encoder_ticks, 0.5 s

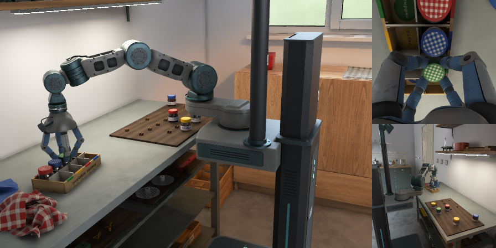R joints 4 -54 58 52 0 70 84, 566 387 67, 1 0 -100, 82 -57 0, 38, tips 0 -29 156, 28 0 156, 0 28 156, -29 0 156. Torso joints 572. Base. Camera -393 1319 592, 43 -84 -32, -90 -44 -3
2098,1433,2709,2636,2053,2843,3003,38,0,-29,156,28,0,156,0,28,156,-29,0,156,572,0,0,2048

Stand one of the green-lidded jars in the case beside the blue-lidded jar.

2098,1433,2710,2637,2053,2842,3003,52,0,-36,157,36,0,158,0,36,158,-36,0,157,572,0,0,2048
